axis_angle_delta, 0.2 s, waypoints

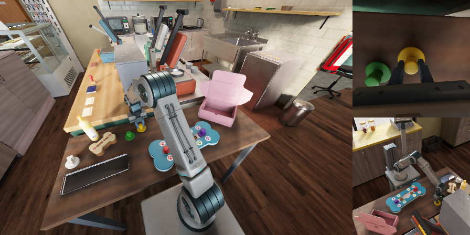R 600 133 33, 0 0 -100, 11 -99 0, 29. Base. Camera -1 118 638, 66 -28 -69, -39 -92 0

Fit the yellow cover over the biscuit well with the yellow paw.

position: 0.0 0.0 0.8; gripper: 0.0
base: 0.0 0.0 0.0
